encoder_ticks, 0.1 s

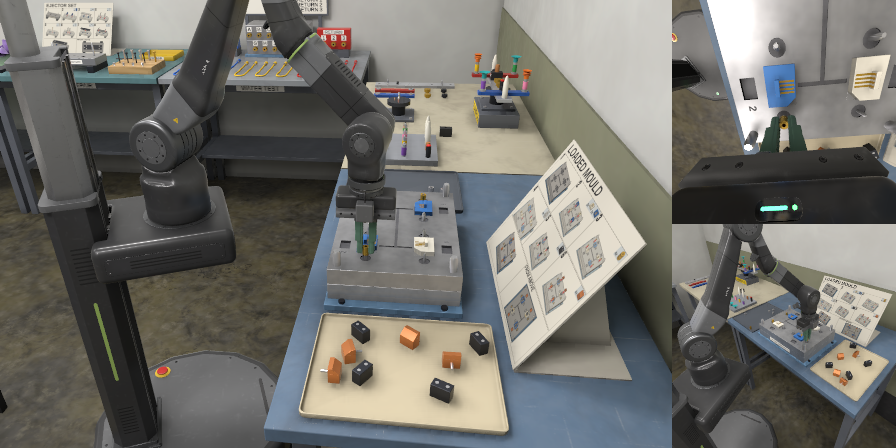R joints 35 41 93 0 46 -101, 409 -325 113, 0 0 -100, 92 -40 0, 11. Torso joints 505. Base. Camera 104 -1207 687, 23 84 -49, 96 -28 -2
2446,2515,3102,2045,2575,894,11,505,0,0,2048

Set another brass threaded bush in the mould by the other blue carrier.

2446,2526,3104,2045,2562,895,0,505,0,0,2048
